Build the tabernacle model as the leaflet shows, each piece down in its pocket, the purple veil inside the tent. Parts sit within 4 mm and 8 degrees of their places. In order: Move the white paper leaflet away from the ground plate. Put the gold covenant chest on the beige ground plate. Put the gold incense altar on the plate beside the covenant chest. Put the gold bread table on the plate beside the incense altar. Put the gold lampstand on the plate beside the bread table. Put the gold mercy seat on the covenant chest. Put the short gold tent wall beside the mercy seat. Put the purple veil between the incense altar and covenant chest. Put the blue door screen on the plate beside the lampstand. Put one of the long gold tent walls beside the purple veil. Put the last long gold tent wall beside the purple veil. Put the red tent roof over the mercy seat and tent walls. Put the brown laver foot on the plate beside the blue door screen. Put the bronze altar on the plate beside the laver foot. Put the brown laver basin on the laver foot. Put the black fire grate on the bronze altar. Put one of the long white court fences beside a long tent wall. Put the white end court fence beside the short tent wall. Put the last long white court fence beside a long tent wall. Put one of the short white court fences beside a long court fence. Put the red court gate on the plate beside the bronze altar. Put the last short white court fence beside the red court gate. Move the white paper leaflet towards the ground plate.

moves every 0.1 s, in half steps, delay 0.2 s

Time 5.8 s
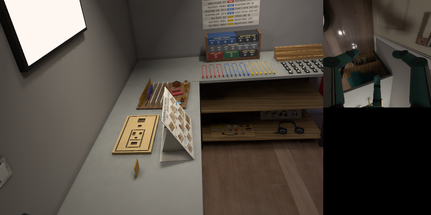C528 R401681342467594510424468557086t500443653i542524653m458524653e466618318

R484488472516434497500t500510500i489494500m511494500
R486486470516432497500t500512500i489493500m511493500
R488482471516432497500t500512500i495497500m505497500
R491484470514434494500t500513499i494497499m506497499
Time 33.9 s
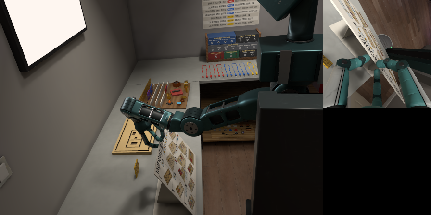C528 R474679503551586496535475410024t500471653i505503644m477513652e513636467

R492482500i515509507
R494490500i516509506
Rt500501499i510506504
Ri506503502
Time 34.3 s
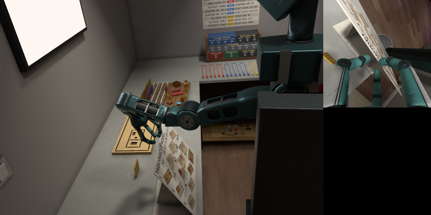C528 R471674503551586496535475410031t500472653i515509649m477513652e510629468

Ri503502501
R501498501t500499500i503502501m499501500
R504490501
R506480503503502500500
R517472511506506500500
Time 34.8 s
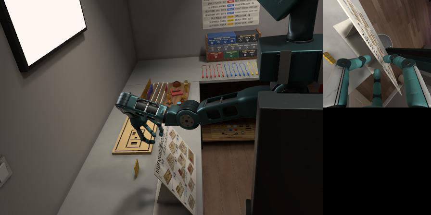C528 R471674503551586496535475410037t500472652i523513652m477513652e509628468

R533468520507508501500
R561472534510514501500
R586478546516520501500
R597488551519520503500
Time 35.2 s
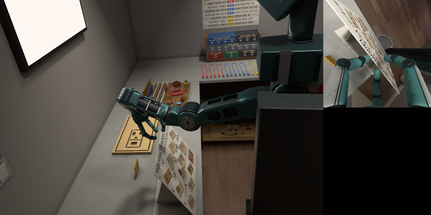C528 R475668505550586497532478408039t500472652i524514653m476514652e511632469

R599494552519518503500
R599498552517518505500
R600502551517518505500
R601504546516518504500
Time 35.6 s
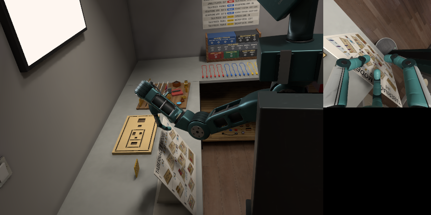C528 R494665516547588501519491402039t500472652i524514653m476514652e521646473

R604504541514520505500
R605506536513520507500
R608508533510522507500
R608508531509524508500
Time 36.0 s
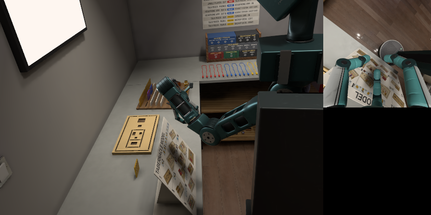C528 R516666526543590505505504400039t500472652i524514653m476514652e533657477

R607510528509526508500
R609510523508526510500
R609510521508524510500
R608510518505524510500
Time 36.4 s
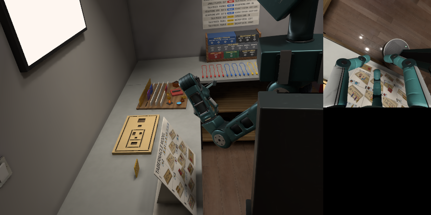C528 R539668532537593505487511401039t500472652i524514653m476514652e546665481

R610510516503524508500
R610510519503522508500
R609508521505520507500
R610506519505520507500
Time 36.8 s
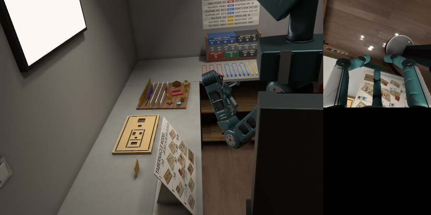C528 R562670536530595502468512406039t500472652i524514653m476514652e560669484

R608506518505518507500
R610506516503520508500
R610506516505520510500
R608504518505520510500
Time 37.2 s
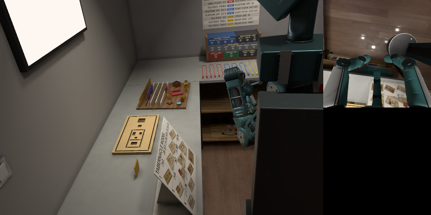C528 R586672541524597501453512412039t500472652i524514653m476514652e574671487

R610504516503520511500
R610504516502520510500
R611504515503518508500
R611502515503518508500
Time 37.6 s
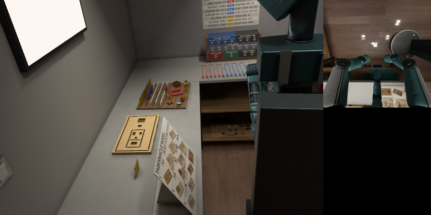C528 R610673544516599500440510421039t500472652i524514653m476514652e588670490

R610502514502518510500
R610502514502518510500
R605500512502516510500
R588500510502514507500
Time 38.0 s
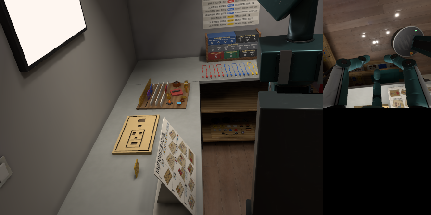C528 R634674547508600499429505430039t500472652i524514653m476514652e602666493

R570500507503512506500
R550498505502508504500
R534498504501506501500
R517500502
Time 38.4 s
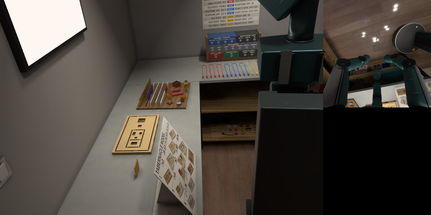C528 R653674550501600499421501439039t500472652i524514653m476514652e615660495

hold
hold
hold
hold
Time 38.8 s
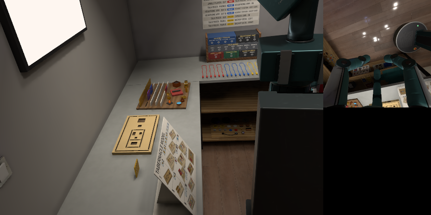C528 R658674550500600500419500441039t500472652i524514653m476514652e617658496

hold
B503500497
B512500487
B525499473
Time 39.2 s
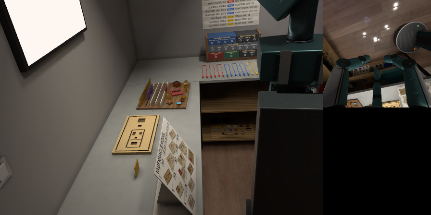C528 R658674550501600500419501441039t500472652i524514653m476514652e617658496

R505504507 B538499460
R508506509 B549498451
B557497442
B561497437
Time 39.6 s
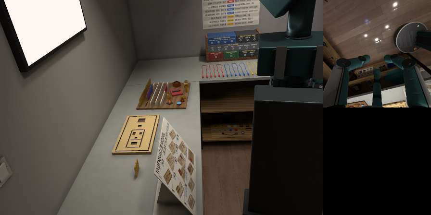C528 R672673554501600500414501448039t500472652i524514653m476514652e625658502

R504500498 B563496436
B561496436
B557497441
B549498451
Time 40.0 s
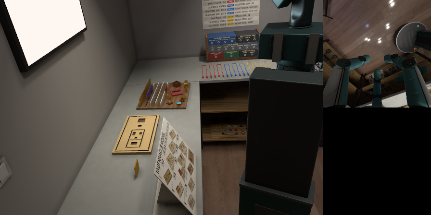C528 R705674560501600500406501466039t500472652i524514653m476514652e648658517

B539498460
R495496496 B528499471
R493496496 B515499486
R492496498 B505500499
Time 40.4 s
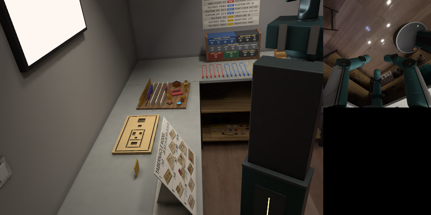C528 R730674560500600499402500480039t500472652i524514653m476514652e668658526

B504500507
B508500513
B514500520
B520500528
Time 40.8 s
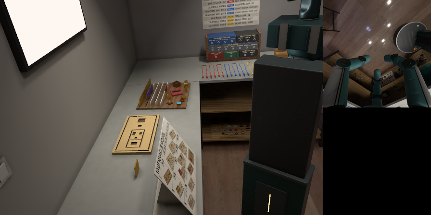C528 R731673562501600500402501479039t500472652i524514653m476514652e672658529

R504504508 B525500535
B528501542
B532501548
R496498500 B537502553
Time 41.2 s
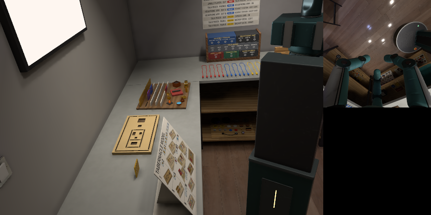C528 R729674580500600500404500471039t500472652i524514653m476514652e673658540

B541502558
B544502563
R501502505 B547503567
B551503573
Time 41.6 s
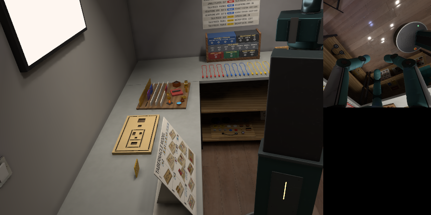C528 R720673611501600500410501456039t500472652i524514653m476514652e671658562

B553504576
R496500502 B555504579
B557505581
B559505583
